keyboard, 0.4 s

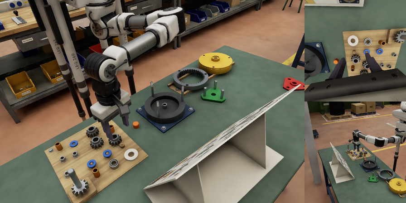R -148 477 461, 1 100 0, -64 1 -77, 60. Base. Camera 591, -5 63 78, 100 8 0

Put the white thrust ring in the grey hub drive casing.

> d23 f55 s18 q3
